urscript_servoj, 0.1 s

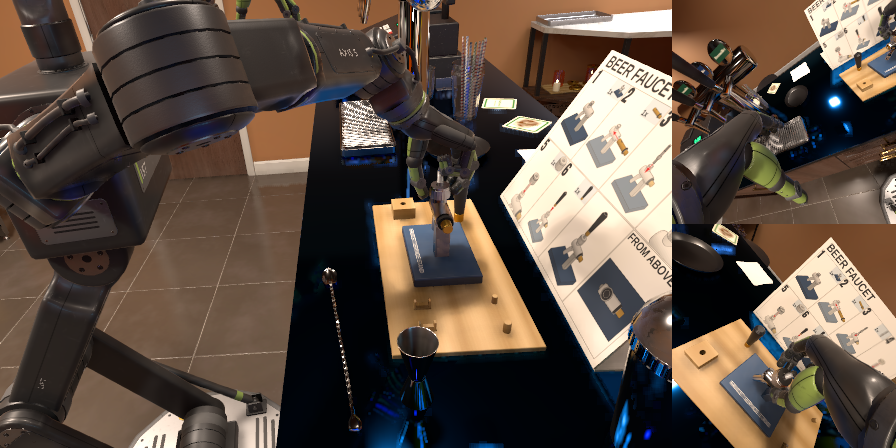R joints 123 40 -120 103 81 -55 59, 543 -156 1077, 0 -1 -100, 99 16 -1, 32, tips 15 23 124, 24 70 125, 6 70 125, -10 40 63, -21 38 57. L joints 117 67 -58 127 101 -110 61, 321 261 1250, 0 0 -100, -100 0 0, 96, tips 15 12 123, 21 -106 124, 4 -106 125, -13 -107 122, -28 -104 102. Torso joints 440. Base. Camera 329 -750 1406, 8 85 -53, 99 -14 -8
servoj([2.1488, 0.6928, -2.1014, 1.8050, 1.4141, -0.9541, 1.0248]) # right
rq_move(170) # right
set_thumb([0.015, 0.023, 0.124]) # right
set_index([0.024, 0.070, 0.125]) # right
set_middle([0.006, 0.070, 0.125]) # right
set_ring([-0.010, 0.040, 0.063]) # right
set_little([-0.021, 0.038, 0.057]) # right
servoj([2.0494, 1.1740, -1.0205, 2.2177, 1.7665, -1.9226, 1.0636]) # left
rq_move(0) # left
set_thumb([0.015, 0.012, 0.123]) # left
set_index([0.021, -0.106, 0.124]) # left
set_middle([0.004, -0.106, 0.125]) # left
set_ring([-0.013, -0.107, 0.122]) # left
set_little([-0.028, -0.104, 0.102]) # left
set_torso([0.440])
set_base([0.000, 0.000, 0.0000])

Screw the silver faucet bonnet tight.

servoj([2.0698, 0.7781, -2.0206, 1.7411, 1.6077, -0.8412, 0.4891]) # right
set_index([0.024, 0.069, 0.125]) # right
set_ring([-0.010, 0.040, 0.064]) # right
set_little([-0.021, 0.038, 0.058]) # right
